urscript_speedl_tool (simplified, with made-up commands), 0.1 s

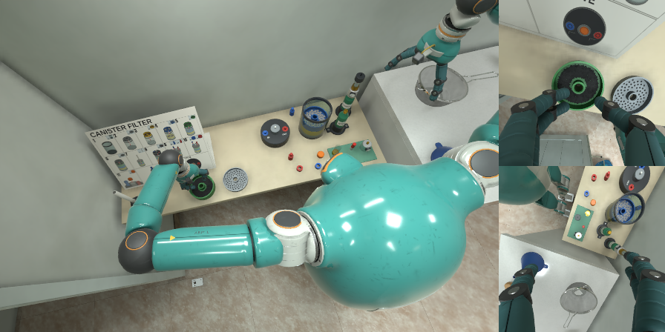R 418 571 480, -1 100 0, -59 0 81, 126, tips 0 -75 146, 12 74 147, -12 74 147. L -282 892 298, 8 100 3, 90 -8 43, 36, tips 0 27 145, 12 -26 147, -12 -26 147. Base. Camera 988, -8 93 37, 100 8 0

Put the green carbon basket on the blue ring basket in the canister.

right: speedl(in_tool([0.000, 0.000, 0.000, 0.00, 0.00, 0.00]), a=5)
right: rq_move(0)
right: set_thumb([0.000, 0.000, 0.000])
right: set_index([0.000, 0.000, 0.000])
right: set_middle([0.000, 0.000, 0.000])
left: speedl(in_tool([0.006, -0.002, 0.081, 0.00, 0.00, 0.00]), a=5)
left: rq_move(182)
left: set_thumb([0.000, 0.000, 0.000])
left: set_index([0.000, 0.000, 0.000])
left: set_middle([0.000, 0.000, 0.000])
set_base([0.000, 0.000, 0.00])
